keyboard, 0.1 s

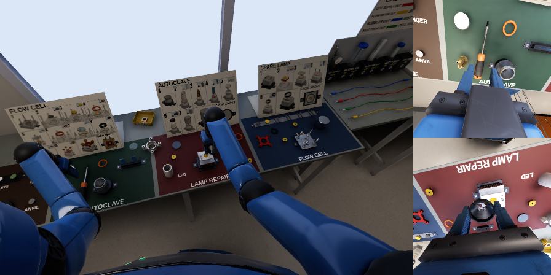R 29 775 474, 0 100 0, -97 0 -24, 53. L -575 778 345, -2 100 10, 98 0 21, 39. Base. Camera 910, 0 82 57, 100 0 0

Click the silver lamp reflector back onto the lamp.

R> a6 f5 s1 x10
